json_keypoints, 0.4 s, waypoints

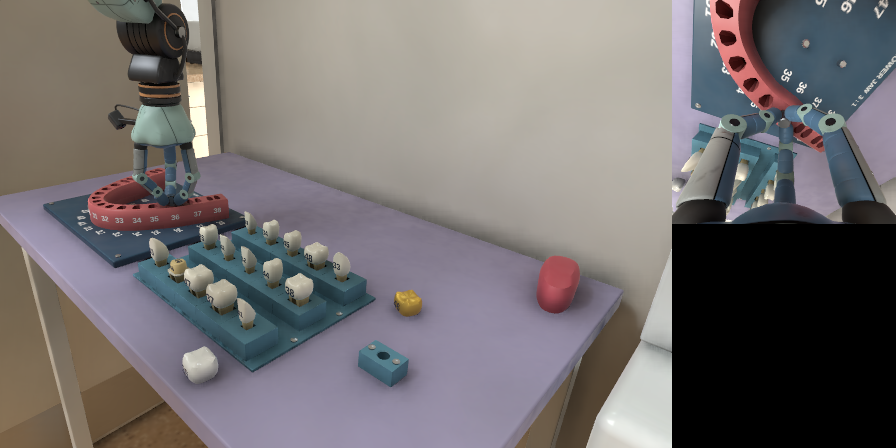R 444 178 60, -1 0 -100, 99 -10 -1, 9, tips 0 -12 146, 12 3 146, -10 9 146. Base. Camera 94 -510 335, 68 62 -40, 68 -73 4
{"arm": {"points": [444.9, 177.3, 180.5, 429.9, 179.4, 60.6, 458.4, 176.4, 60.4], "thumb": [0.0, -11.7, 146.3], "index": [11.6, 3.3, 146.2], "middle": [-9.9, 8.8, 146.0]}, "base": [0.0, 0.0, 0.000]}

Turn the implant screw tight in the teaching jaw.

{"arm": {"points": [444.5, 177.3, 180.5, 431.7, 180.7, 60.5, 456.8, 174.9, 60.5], "thumb": [1.0, 4.2, 137.4], "index": [-13.6, 2.5, 133.2], "middle": [2.8, -14.1, 132.0]}, "base": [0.6, 0.3, 0.001]}
